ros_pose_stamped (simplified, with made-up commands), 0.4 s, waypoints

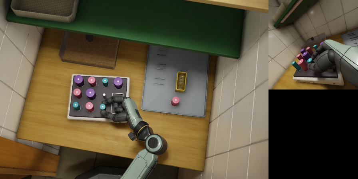R 426 248 944, -40 82 -42, 89 45 3, 7, tips 24 38 148, 23 73 151, 8 54 76, -14 52 67. Base. Camera 261 -8 2273, 21 15 -97, 57 -82 0
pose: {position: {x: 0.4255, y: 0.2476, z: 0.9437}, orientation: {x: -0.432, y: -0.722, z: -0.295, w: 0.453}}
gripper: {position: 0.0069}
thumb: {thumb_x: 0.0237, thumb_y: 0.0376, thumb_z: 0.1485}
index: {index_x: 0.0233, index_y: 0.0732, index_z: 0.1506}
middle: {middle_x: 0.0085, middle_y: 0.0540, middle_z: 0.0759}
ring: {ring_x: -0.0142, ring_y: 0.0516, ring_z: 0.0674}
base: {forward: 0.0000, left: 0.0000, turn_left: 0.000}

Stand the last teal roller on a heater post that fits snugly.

pose: {position: {x: 0.4252, y: 0.2486, z: 0.9460}, orientation: {x: -0.435, y: -0.722, z: -0.290, w: 0.453}}
gripper: {position: 0.0090}
thumb: {thumb_x: 0.0213, thumb_y: 0.0367, thumb_z: 0.1478}
index: {index_x: 0.0207, index_y: 0.0746, index_z: 0.1497}
middle: {middle_x: 0.0084, middle_y: 0.0538, middle_z: 0.0762}
ring: {ring_x: -0.0142, ring_y: 0.0517, ring_z: 0.0675}
